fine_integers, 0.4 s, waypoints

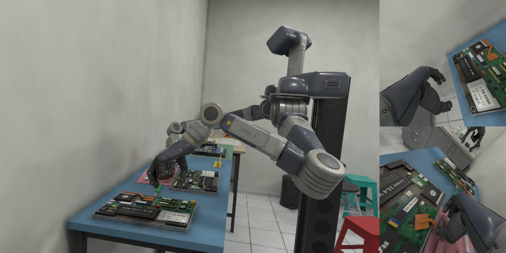R 525 -11 31, -1 0 -100, -10 99 0, 8, tips 17 30 106, 18 64 108, 7 43 74, -10 40 66, -21 39 60. L 434 427 152, 0 0 -100, -98 -20 0, 52, tips 15 -13 124, 24 -80 125, 7 -80 125, -10 -40 66, -22 -39 60. Base. Camera 260 1132 404, 17 -98 -11, -98 -18 7
52486,-1065,3099,1600,-31252,35,823,1739,3017,10631,1767,6360,10760,659,4318,7369,-985,3998,6579,-2144,3935,5990,43399,42717,15213,24324,-19871,-32,5166,1499,-1323,12415,2387,-7990,12517,661,-7988,12540,-1020,-3995,6609,-2164,-3897,5957,0,0,0

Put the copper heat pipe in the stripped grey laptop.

53397,-2835,3184,-868,-31379,-48,831,1807,2992,10684,1789,6421,10769,657,4332,7383,-989,3989,6580,-2143,3878,5954,43408,42726,15189,24321,-19869,-33,5199,1504,-1265,12415,2385,-7987,12522,664,-7984,12541,-1026,-3987,6612,-2142,-3947,5970,4,0,0
